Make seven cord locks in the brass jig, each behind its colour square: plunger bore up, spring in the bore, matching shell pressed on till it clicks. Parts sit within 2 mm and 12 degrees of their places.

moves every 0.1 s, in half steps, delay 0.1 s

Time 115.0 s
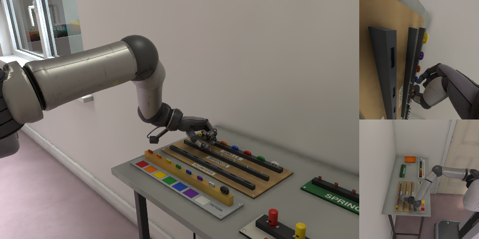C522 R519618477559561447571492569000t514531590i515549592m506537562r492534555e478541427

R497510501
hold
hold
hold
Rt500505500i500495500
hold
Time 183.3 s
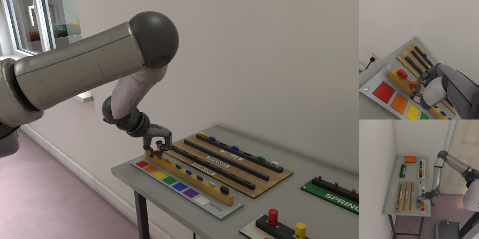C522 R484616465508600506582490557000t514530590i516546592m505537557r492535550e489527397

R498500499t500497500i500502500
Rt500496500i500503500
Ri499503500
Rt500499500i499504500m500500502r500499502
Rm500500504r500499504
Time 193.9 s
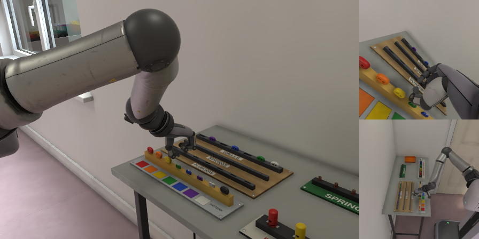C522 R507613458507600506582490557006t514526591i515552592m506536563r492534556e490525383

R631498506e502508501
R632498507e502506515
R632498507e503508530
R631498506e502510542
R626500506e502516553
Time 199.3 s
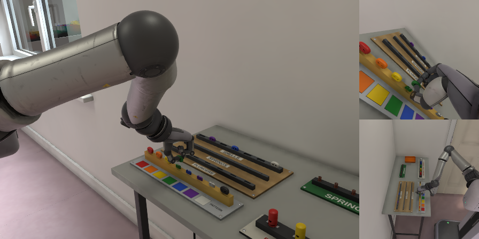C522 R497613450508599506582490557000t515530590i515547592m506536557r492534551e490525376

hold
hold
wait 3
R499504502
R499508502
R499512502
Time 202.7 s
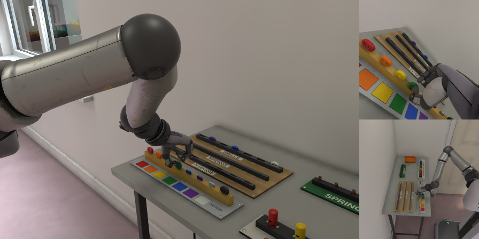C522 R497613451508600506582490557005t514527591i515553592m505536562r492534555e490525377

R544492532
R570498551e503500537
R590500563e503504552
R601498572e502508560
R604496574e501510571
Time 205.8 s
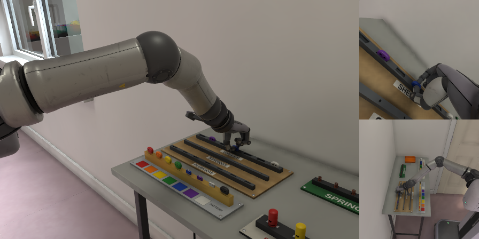C522 R537621478508600506582490557000t515529590i516546591m505536560r492534554e489536406

Rm500500497
Rt500503499i500498499r500500498
Rr500501498
Rm500501498
R498492499
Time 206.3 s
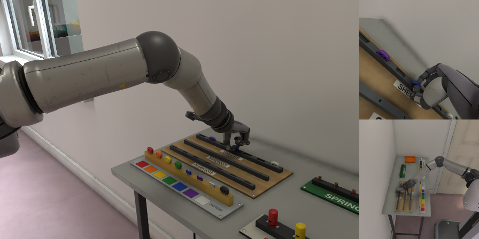C522 R537621478508600506582490557000t514530590i516546592m505537557r492535550e489536406

R498484499
R495466497
R488450493
R476448478
R461458461
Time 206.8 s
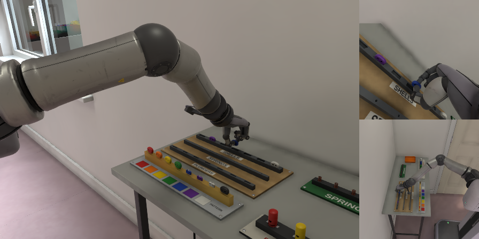C522 R536614477508599506582490557000t514530590i516546592m505537556r492535550e489530403

R439476439
R422488421e506470412
R411496409e504480399
R406498406e501490397
R404498407e496496396
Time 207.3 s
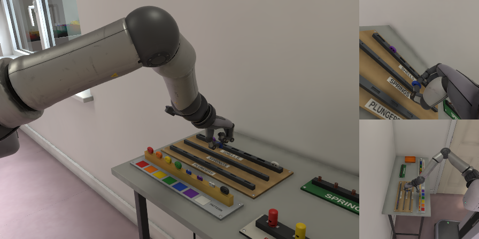C522 R520611460508599507582490557000t514530590i516546592m505537556r492535550e490524384

R408500410
R419502421
R436506436
R457510459
R474512477
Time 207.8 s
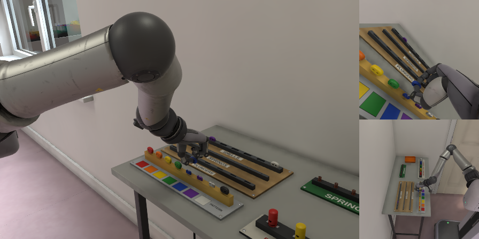C522 R504612444508599507582490557000t514530590i516546592m505537556r492535550e488525368

R487508490
hold
hold
hold
R499506502
R499510502
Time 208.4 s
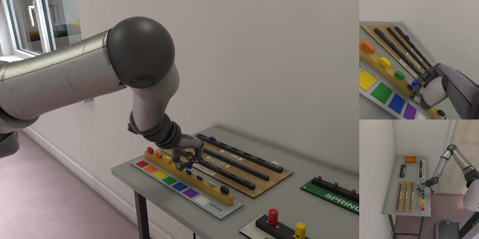C522 R503613442508600506582490557000t514530590i516546592m505537556r492535550e488526367

R499512502
R500510500
R499506502
hold
hold
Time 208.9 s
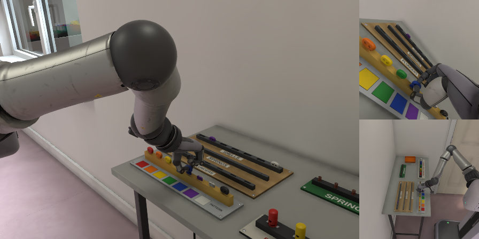C522 R503615442508600506582490557000t514530590i516546592m505537556r492535550e489527368

hold
hold
R498502499
R498506499i500498500
Rt500501500i500499500
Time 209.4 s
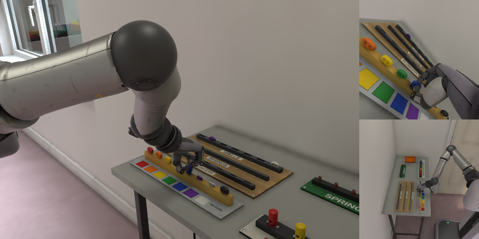C522 R503616442508600506582490557000t514530590i516546592m505537556r492535550e489527368

Rt500499500i500501500
R499500502t500498500i500502499
Rt500496500i500504500
Ri500503500
Rt500498500i499504500m500500502r500500501
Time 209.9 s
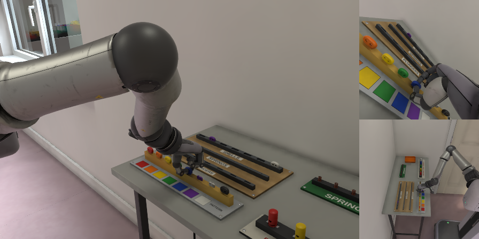C522 R503617442508600506582490557004t514527590i515549592m505537556r492535550e489528368

Rm500499504r500499503
Rt500501500m500500504r500499504
Rm500500502r500499504
Rm500500502
Rm500500502
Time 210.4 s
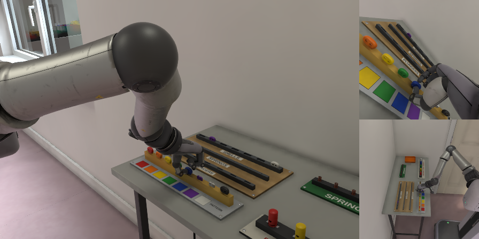C522 R503617442508600506582490557006t514527590i515553592m505537560r492533555e489528368

hold
hold
R499492502m500500501
R499486502
R500480504
R501480510
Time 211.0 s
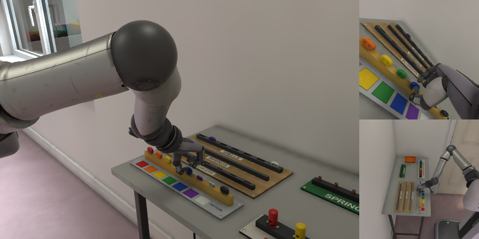C522 R503615443508600506582490557005t514527590i515553592m505536562r492533555e489527368

R508484529
R517490548e506494546
R526496575e511498573
R534498597e510500593
R537498610e505502605
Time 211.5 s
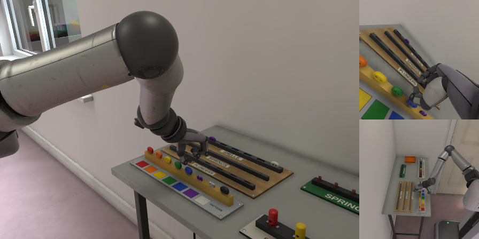C522 R508613454508600506582490557005t514527590i515553592m505536562r492533555e490525379

R539498616e499506608
R539498616e494512605
R539498616e489516601
R540498614e483522603
R537498610e479528598
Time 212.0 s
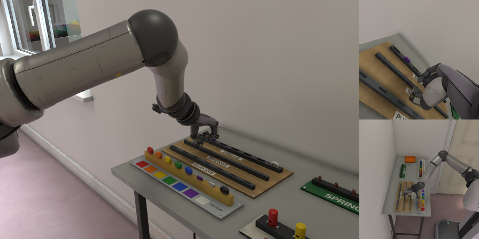C522 R517613479507600506582491557005t514527590i515553592m505536562r492533555e488527402

R531502597e480534582
R525510577
R518518551
R510520530
R503514514
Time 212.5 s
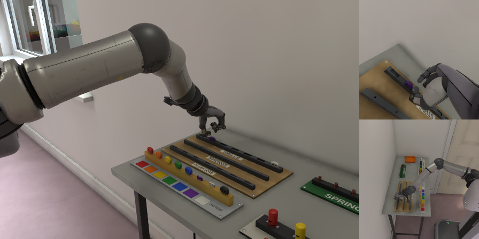C522 R522616495507600506582491557005t514527590i515553592m505536562r492533555e485535416

hold
hold
hold
R498510499
R498520499
R498522499
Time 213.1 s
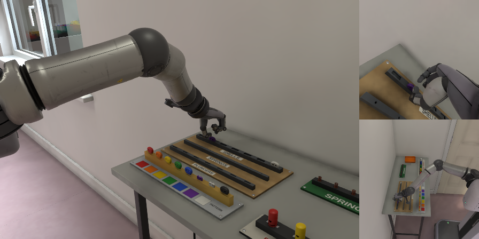C522 R522618495508600506582490557005t514527590i515553592m505536562r492533555e484537417

R497516501
hold
hold
hold
Rt500503500i500496500
Rt500504500i500495500
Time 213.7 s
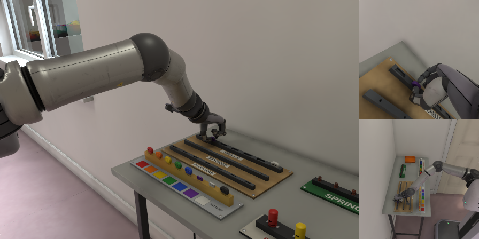C522 R522621495508600506582490557005t514527590i515553592m505536562r492533555e484538417

hold
Rt500503500i500495500
Rt501500500i501495500
Rt500499499i500499499
Rt501501498i501498498m500500498r500501499
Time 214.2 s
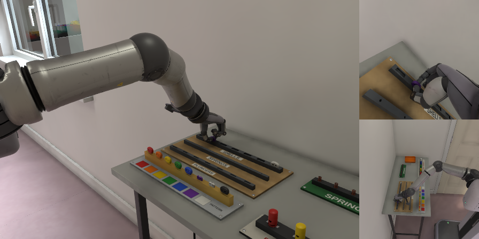C522 R522621495508600506582490557000t515529591i515547593m505536562r492533555e484538417

Ri500499498m500500497r500500498
Rt500504499i500497499r500500497
Rm500500497
Rr500500498
Rm500500498r500501498
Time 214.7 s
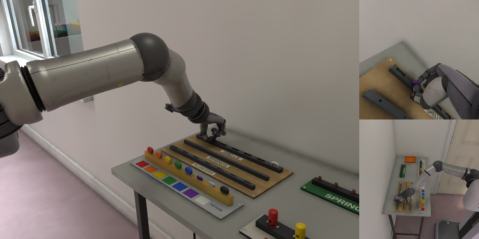C522 R522621495508600506582490557000t514530590i515547592m505537558r492534552e484538417

hold
hold
R498492499
R498484499
R498466496
R495452490
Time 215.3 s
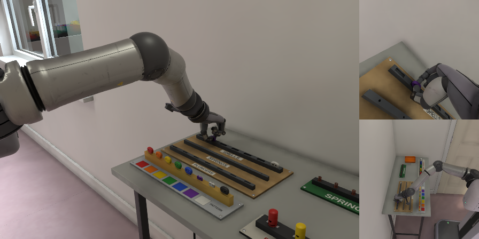C522 R522619495508599506582490557000t514530590i515547592m505536557r492535551e484537417

R490450470
R486460447
R481476413
R475488388e522462401
R471496373e521472386
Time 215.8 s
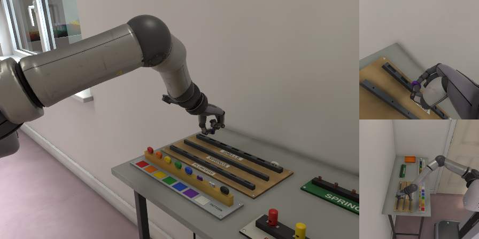C522 R520611484508599506582490557000t514530590i515547592m505536557r492535551e487527404

R468498369e516480380
R468498369e509486376
R470498371e501492373
R470500371e492500373
R470500375e483508372
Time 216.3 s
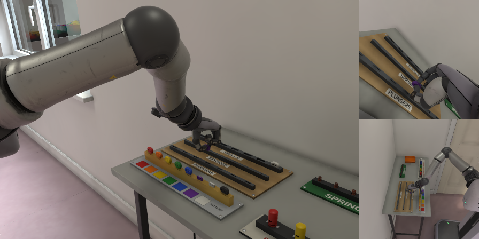C522 R514611456508599507582490557000t514530590i515547592m505536557r492535551e489524377

R471504392
R476506414
R484510443
R491512469
R496508488
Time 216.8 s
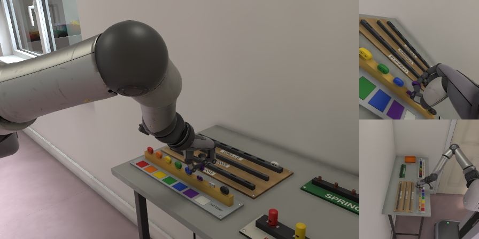C522 R510612436508599507582490557000t514530590i515547592m505536557r492535551e486527358

hold
hold
hold
R500504500
R500510500
R500512500
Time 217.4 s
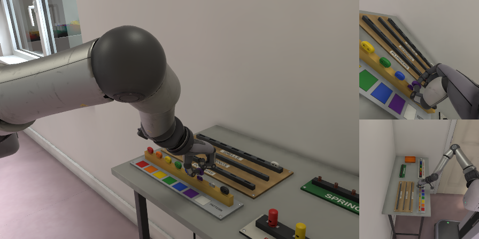C522 R510614435508600506582490557000t514530590i515547592m505536557r492535551e486528358

R499510502
hold
R497502501
hold
hold
